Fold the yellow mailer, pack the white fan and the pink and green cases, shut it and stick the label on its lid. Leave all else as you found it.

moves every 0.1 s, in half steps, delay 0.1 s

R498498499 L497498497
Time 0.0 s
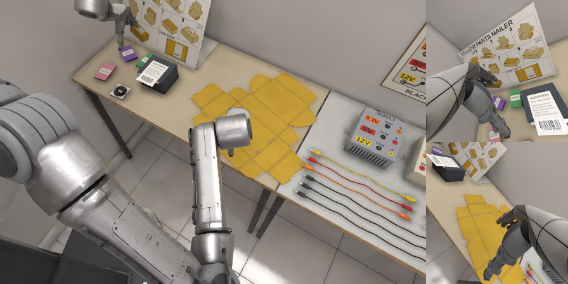C561 R508694364500600500521500598104t509490633i525612635m507613635r489613631e489643252 L419679461500600500478500402104t509510633i525388635m506387635r489387631e342579427

B499498498
B498491494
B496482488
B494472483
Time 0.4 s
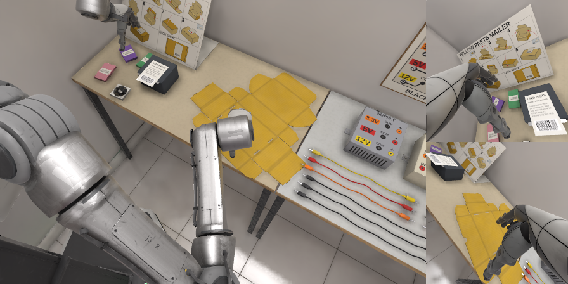C561 R510693361500600500523500597104t509490633i525612635m507613635r489613631e490643251 L422680460500600500477500403104t509510633i525388635m506387635r489387631e344579427

B492464477
B490457472
B489451467
B487446464
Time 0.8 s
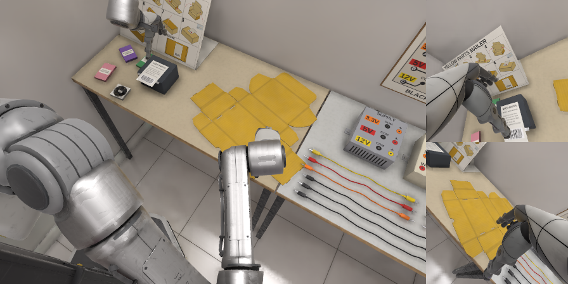C561 R530694343500600500530500596104t509490633i525612635m507613635r489613631e500643236 L449680447500600500470500405104t509510633i525388635m506387635r489387631e366579422

B486443462
R497498497 B485441461
B486440460
B486441461
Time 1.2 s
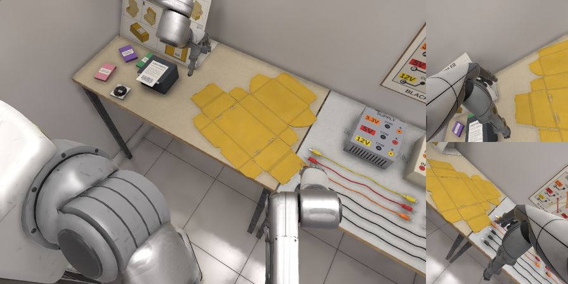C561 R556694313500600500540500592104t509490633i525612635m507613635r489613631e513643211 L488680425500600500460500409104t509510633i525388635m506387635r489387631e401579410

L496498501 B486443462
B487447465
B489452469
B490458473
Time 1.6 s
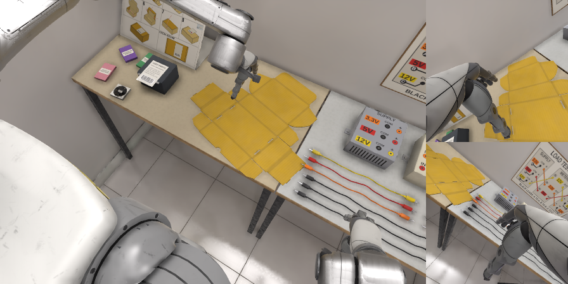C561 R578694281500600500550500587104t509490633i525612635m507613635r489613631e525643184 L523679401500600500450500413104t509510633i525388635m506387635r489387631e435579394

B492466477
B494475483
B497484489
B499493495
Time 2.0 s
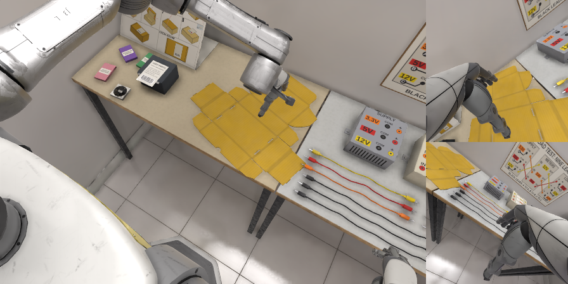C561 R589694262499600500555500583104t509490633i525612635m507613635r489613631e530643166 L541679385499600500445500417104t509510633i525388635m506387635r489387631e455579383

R495496503
hold
hold
hold
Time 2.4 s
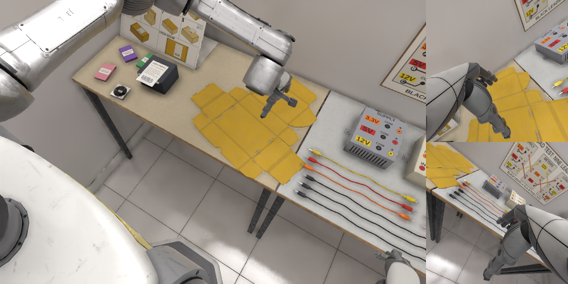C561 R589693262500600500556500583104t509490633i525612635m507613635r489613631e531643164 L541680385500600500444500417104t509510633i525388635m506387635r489387631e457579381

hold
hold
hold
hold
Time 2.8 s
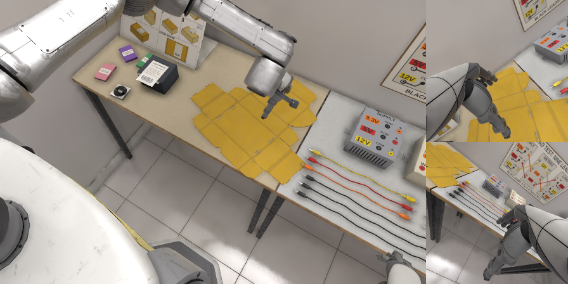C561 R589694261500600500556500583104t509490633i525612635m507613635r489613631e531643164 L542679384500600500444500417104t509510633i525388635m506387635r489387631e458579381

L496498499
hold
R499498498e508506500 L499496498e500506500
R499496498e511510499 Le498508501
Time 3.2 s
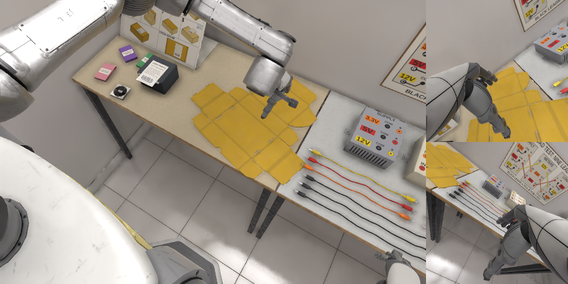C561 R589694261500600500556500583104t509490633i525612635m507613635r489613631e531643164 L542679384500600500444500417104t509510633i525388635m506387635r489387631e458579381

Re511512497 Le498510501
Re513512498 Le498508501
Re516516496 Le496512501
Re516518496 L496496499e496514501
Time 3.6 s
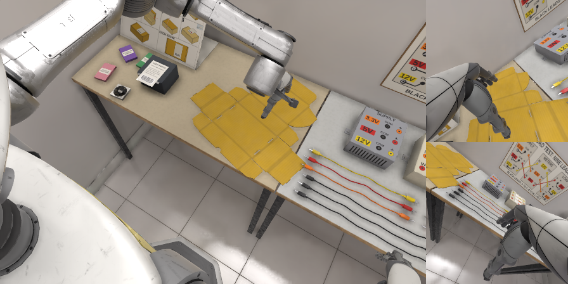C561 R589694261500600500556500583104t509490633i525612635m507613635r489613631e532645163 L542679384500600500444500417104t509510633i525388635m506387635r489387631e457580381

Re518518495 Le493514502
Re520518496 Le493516502
Re520520496 Le494520500
Re520520498 Le494518500
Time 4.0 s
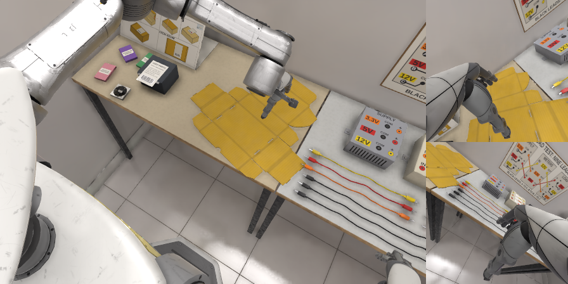C561 R589694261500600500556500583104t509490633i525612635m507613635r489613631e535649162 L542679384500600500444500417104t509510633i525388635m506387635r489387631e455583382

Re520520498 Le494520500
Re520520498 Le494520500
Re520520498 Le494522498
Re520518498 Le494522498
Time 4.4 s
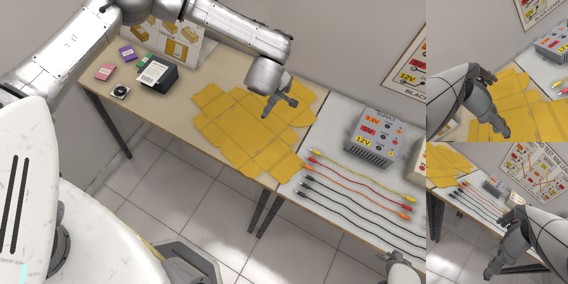C561 R589693261500600500556500583104t509490633i525612635m507613635r489613631e538654160 L542679384500600500444500417104t509510633i525388635m506387635r489387631e453586382

Re517516499 Le494520498
Re516516501 L498500499e496520499
Re515514500 Le496518499
R498500499e513512500 Le496516499
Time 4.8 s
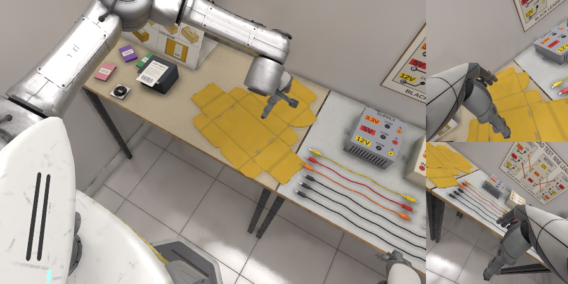C561 R589693261500600500556500583104t509490633i525612635m507613635r489613631e541657160 L542679384500600500444500417104t509510633i525388635m506387635r489387631e451590382

Re510510501 L496498499e498512499
Re510508503 Le499512498
hold
hold
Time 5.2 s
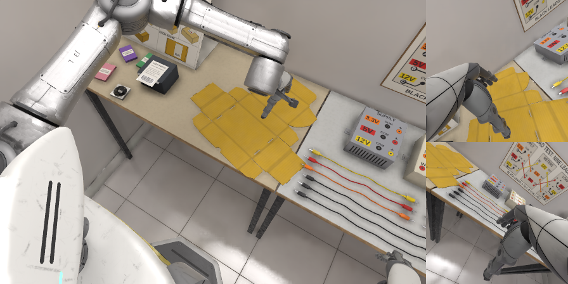C561 R589694261500600500556500583104t509490633i525612635m507613635r489613631e543660159 L542679384500600500444500417104t509510633i525388635m506387635r489387631e450592382

hold
hold
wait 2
L497500495496498499500
L499504483487494494500
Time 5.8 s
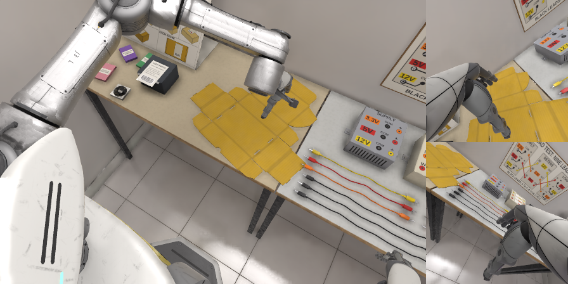C561 R589694261500600500556500583104t509490633i525612635m507613635r489613631e543660159 L542679384500600500445500417104t509510633i525388635m506387635r489387631e450592382

L503506470476488489500e496512505
L505506456467484486500e494512507
L510502445455476482500e491516510
L516496434444468477500e485520514
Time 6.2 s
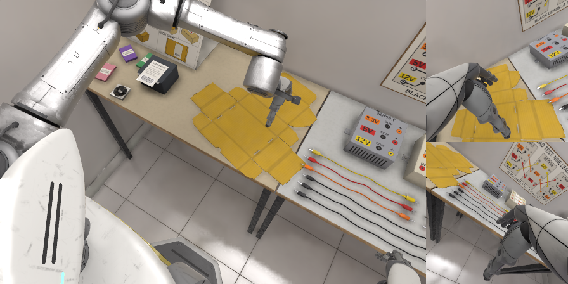C561 R589694261500600500556500583104t509490633i525612635m507613635r489613631e543660159 L544681376509598481452487413104t509510633i525388635m506387635r489387631e449594383

L521484429433460473500e482524518
L526470428423452472500e480526519
L532454435412444473500e475532522
L540436445404436473500e472538523
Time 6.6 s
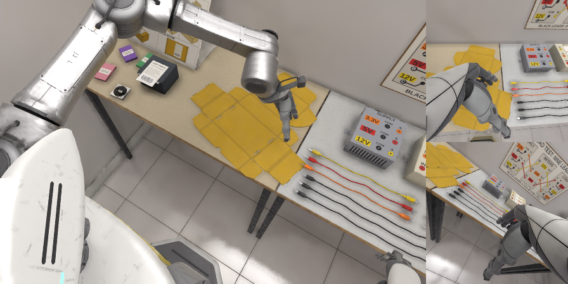C561 R589694261500600500556500583104t509490633i525612635m507613635r489613631e543660159 L550676359538574444474450417104t509510633i525388635m506387635r489387631e445597386

L545420468397428475500e470542524
L545408497387420479500e465544525
L543402532380414481500e463546524
L536406567375410485500e464548523
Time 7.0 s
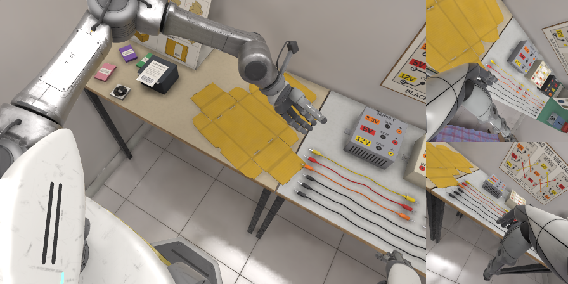C561 R589694261500600500556500583104t509490633i525612635m507613635r489613631e543660159 L562656354580516442496405469104t509510633i525388635m506387635r489387631e439603391

L525418604370406488500e458546523
L510440633367404491500e458552521
L493468655366404493500e457550518
L474496670364404494500
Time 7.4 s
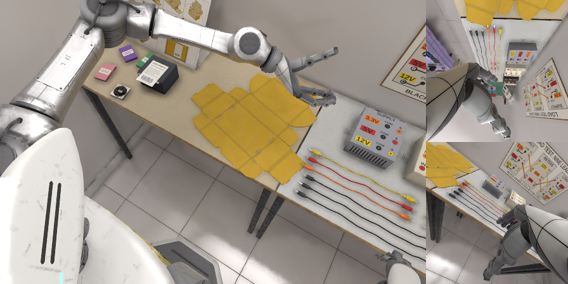C561 R589694261500600500556500583104t509490633i525612635m507613635r489613631e543660159 L569640380598485512481418555104t509510633i525388635m506387635r489387631e431611395

L453530670365406497500
L437552661370406496500
L433562645378402495500e473546506
L430566627391400494500e484548504
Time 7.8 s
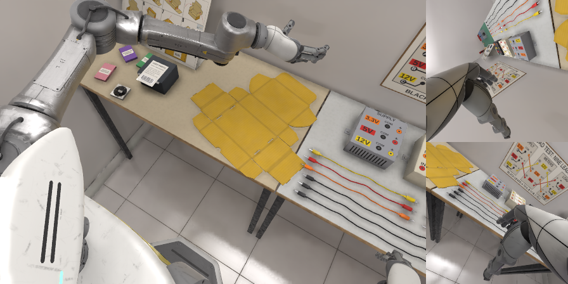C561 R589694261500600500556500583104t509490633i525612635m507613635r489613631e543660159 L558649418567528569431489571104t509510633i525388635m506387635r489387631e422619398

L421580610402402498500e492556500
L403600600410406502500e488566498
L387610585415410506500e480564496
L378622557422418510500e476564495
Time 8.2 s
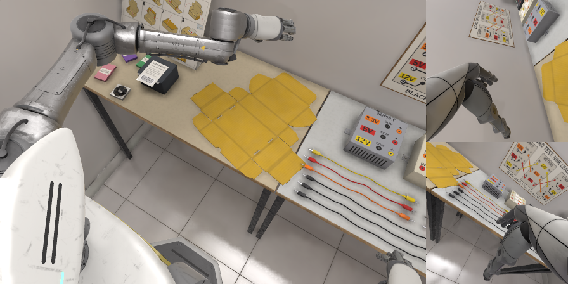C561 R590694261500600500556500583104t509490633i525612635m507613635r489613631e543660159 L538669441518578559402520504104t509510633i525388635m506387635r489387631e418629399

L384612530429428512500e481562492
L396600506436438512500e483554493
L411584490444450512500e485542493
L426568484454460513500e490534493
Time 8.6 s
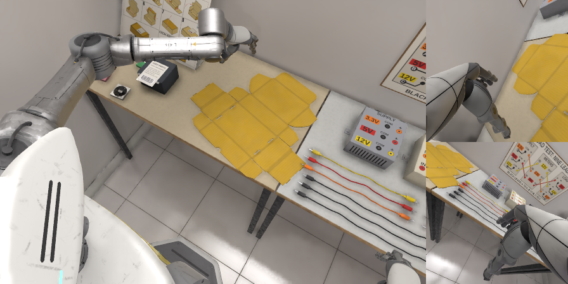C561 R589694261500600500556500583104t509490633i525612635m507613635r489613631e543660159 L514693444492599515413501451104t509510633i525388635m506387635r489387631e412642398

L441552482463468512500e496530493
L457536485472478508500
L472518489484488506500
L487506496
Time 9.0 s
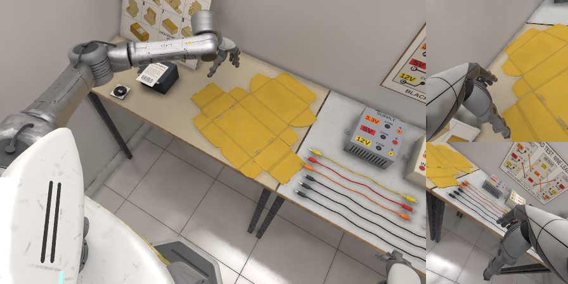C561 R589694261500600500556500583104t509490633i525612635m507613635r489613631e543660159 L503704440485598488425481437104t509510633i525388635m506387635r489387631e409648396

hold
hold
hold
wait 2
L495496496
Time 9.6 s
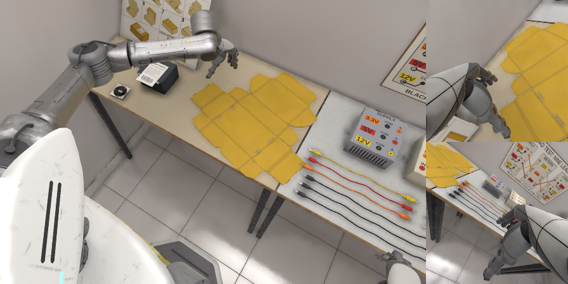C561 R589694261500600500556500583104t509490633i525612635m507613635r489613631e543660159 L503704440484598487426479436104t509510633i525388635m506387635r489387631e409649396

hold
L496496499
hold
hold
hold
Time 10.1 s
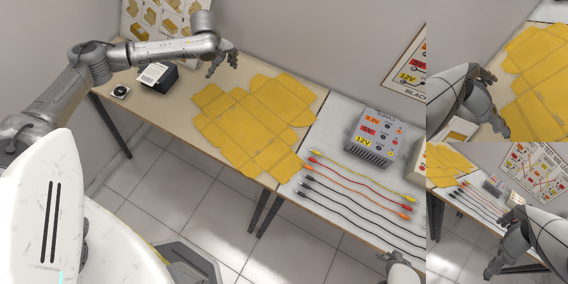C561 R589694261500600500556500583104t509490633i525612635m507613635r489613631e543660159 L502704439484598487426479436104t509510633i525388635m506387635r489387631e409648396

R498500501
R499504504501502502500
R503510511501506504500e509522517
R509518519502508507500e514536529
R510528530503510509500e518544539
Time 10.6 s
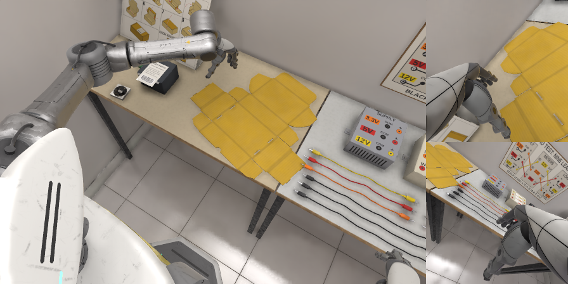C561 R590695262498600500557501582104t509490633i525612635m507613635r489613631e544662161 L502704439484598487426480436104t509510633i525388635m506387635r489387631e409648396

R511534541503512511500e521552548
R509538553503514511500e525558562
R507544567502514513500e528562573
R502546582502512515500e532564589
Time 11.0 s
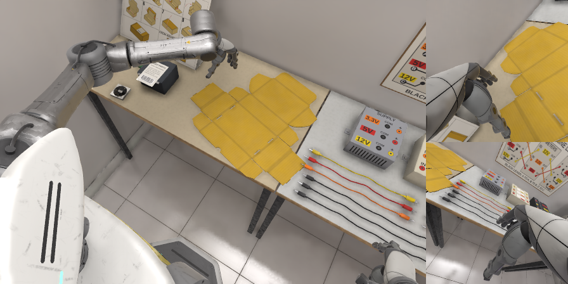C561 R592703271490599503564504577104t509490633i525612635m507613635r489613631e548672170 L502704439484598487426479436104t509510633i525388635m506387635r489387631e409648396

R497544599501510517500e535564605
R489540614499510516500e538560618
R481534626498508514500e538550629
R474524636495504509500e538540639
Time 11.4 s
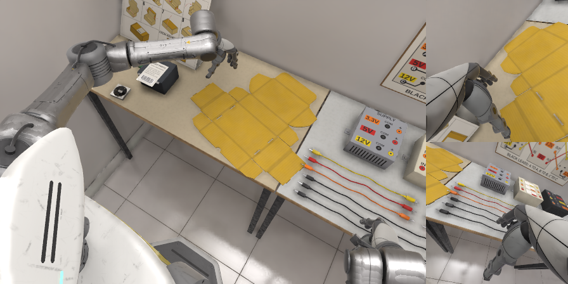C561 R592713291477597504569513571104t509490633i525612635m507613635r489613631e555685191 L502704439484598487426479436104t509510633i525388635m506387635r489387631e408649396

R465514642494502507500e535528646 L496498499
R459502644493502504500e532516650
R453492641492502500500e528502650
R449482635490500497500e523488645
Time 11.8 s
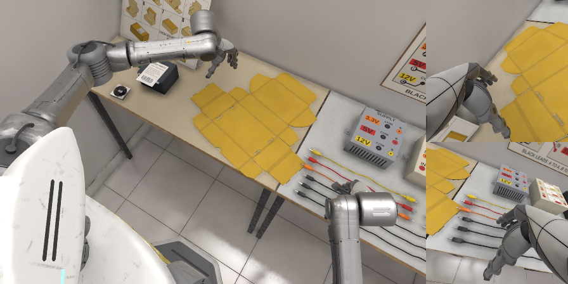C561 R585717321471596499569522569104t509490633i525612635m507613635r489613631e562691222 L502704439484598487426479436104t509510633i525388635m506387635r489387631e408649396

R445474626492500493500e519476637
R445468613492500491500e514468627
R450466598493500489500e509464616
R456466583493500489500e507462600
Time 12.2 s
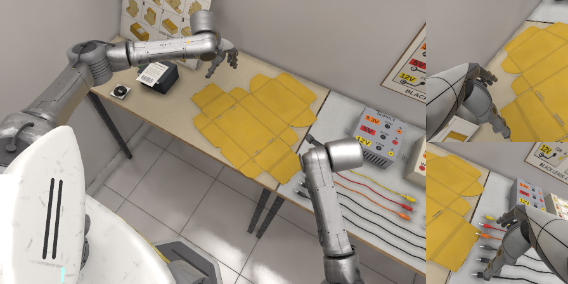C561 R574713348474596492571524567104t509490633i525612635m507613635r489613631e567687251 L502704439484598487426479436104t509510633i525388635m506387635r489387631e408648396

R463468568495502490500e503462587
R469472553497502491500e500466569
R476476539498502491500e501470552
R484482524498502493500e499480537
